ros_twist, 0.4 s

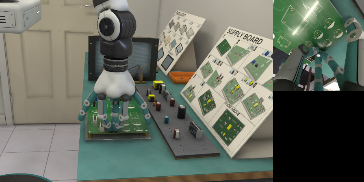R 428 -306 39, 1 -1 -100, -18 -98 1, 6, tips 0 -11 145, 89 -29 145, 6 9 146, -7 9 146, -91 -30 145. Base. Camera 366 -926 376, 17 92 -36, 99 -16 7

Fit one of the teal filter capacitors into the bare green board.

twist: {linear: {x: 0.000, y: 0.002, z: -0.018}, angular: {x: 0.00, y: 0.00, z: 0.00}}
gripper: {position: 0.009}
thumb: {thumb_x: 0.000, thumb_y: 0.015, thumb_z: -0.015}
index: {index_x: 0.000, index_y: 0.000, index_z: 0.000}
middle: {middle_x: -0.008, middle_y: -0.012, middle_z: -0.014}
ring: {ring_x: 0.008, ring_y: -0.013, ring_z: -0.015}
little: {little_x: 0.000, little_y: 0.000, little_z: 0.000}
cmd_vel: {linear: {x: 0.000, y: 0.000}, angular: {z: 0.000}}
